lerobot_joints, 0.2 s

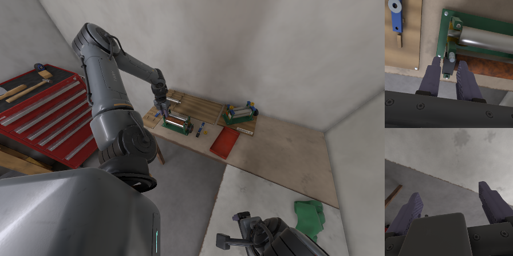R joints 135 0 -119 122 -43 25 -149, 320 24 243, 0 0 -100, 0 -100 0, 94. L joints 37 123 -93 98 -36 20 -48, 71 720 107, 0 0 -100, 84 -54 0, 28. Torso joints 643. Base. Head 82 52. Camera 171 74 754, 9 61 -79, 99 -14 0
{"right_j1.pos": 134.7, "right_j2.pos": -0.2, "right_j3.pos": -118.8, "right_j4.pos": 121.7, "right_j5.pos": -43.2, "right_j6.pos": 24.7, "right_j7.pos": -149.4, "right_grip.pos": 100, "left_j1.pos": 36.8, "left_j2.pos": 122.5, "left_j3.pos": -93.3, "left_j4.pos": 97.7, "left_j5.pos": -36.5, "left_j6.pos": 19.6, "left_j7.pos": -48.5, "left_grip.pos": 30, "t1.pos": 643.4, "forward.pos": 0.0, "left.pos": 0.0, "turn_left.pos": 0.0, "pan.pos": 81.7, "tilt.pos": 52.2}

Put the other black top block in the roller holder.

{"right_j1.pos": 134.7, "right_j2.pos": -0.3, "right_j3.pos": -118.9, "right_j4.pos": 121.6, "right_j5.pos": -43.2, "right_j6.pos": 24.6, "right_j7.pos": -149.4, "right_grip.pos": 100, "left_j1.pos": 36.9, "left_j2.pos": 122.2, "left_j3.pos": -93.6, "left_j4.pos": 97.5, "left_j5.pos": -36.2, "left_j6.pos": 19.5, "left_j7.pos": -48.5, "left_grip.pos": 30, "t1.pos": 643.4, "forward.pos": 0.0, "left.pos": 0.0, "turn_left.pos": 0.0, "pan.pos": 81.6, "tilt.pos": 52.2}
